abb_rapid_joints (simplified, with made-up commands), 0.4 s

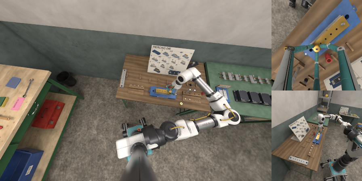R joints 82 97 -70 115 -87 94 -154, 371 -450 74, 0 0 -100, 99 -14 0, 25, tips 0 -19 199, 16 10 200, -16 9 199. Torso joints 259. Base. Camera 134 -26 938, 36 -9 -93, -26 -97 -1
MoveAbsJ [82.3,96.9,-70.2,114.7,-86.5,94.3,-153.5], v10, fine, tool0;
g_MoveTo 24.5;
Set_thumb [0.0,-18.5,199.4];
Set_index [16.4,9.6,200.0];
Set_middle [-16.1,9.1,199.5];
Set_torso [258.9];
Set_base [0.0,0.0,0.0];

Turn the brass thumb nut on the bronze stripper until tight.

MoveAbsJ [81.8,96.8,-69.7,114.6,-86.5,94.1,-137.0], v10, fine, tool0;
g_MoveTo 6.7;
Set_thumb [0.0,-9.3,196.4];
Set_index [3.7,1.6,195.5];
Set_middle [-4.5,2.8,195.8];
Set_base [0.0,-0.2,0.0];
